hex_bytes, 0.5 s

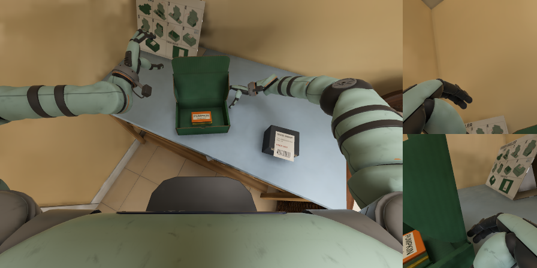R 117 525 422, -65 58 -49, -60 -1 80, 66, tips 13 0 105, 18 79 105, 3 79 105. L -139 269 407, 54 44 72, 20 76 -62, 66, tips 13 0 104, 17 -78 105, 3 -79 105. Base. Head 0 57. Camera 1340, 0 91 42, 100 0 0

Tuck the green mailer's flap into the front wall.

7FD7FD7FF8008008002E9800800800800800800800800800B4A680969B4E5D7A6D2EB800800800800800800800800800800800800800800
